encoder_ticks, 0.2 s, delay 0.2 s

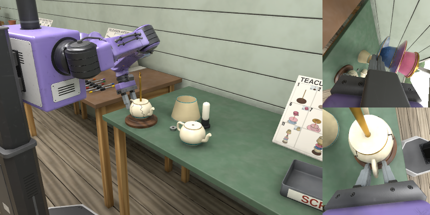R joints 99 6 56 85 -49 -100 24, 460 -73 61, -7 -42 -91, -99 16 0, 34. L joints 89 53 83 96 118 22 -134, 641 100 259, 53 -75 -39, 22 -32 92, 4. Torso joints 696. Base. Camera -458 -942 594, 74 55 -40, 60 -80 0
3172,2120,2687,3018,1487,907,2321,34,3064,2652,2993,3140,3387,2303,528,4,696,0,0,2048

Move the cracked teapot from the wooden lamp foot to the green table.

3174,2122,2688,3022,1487,907,2321,0,3058,2655,2999,3144,3391,2297,524,0,696,0,0,2048
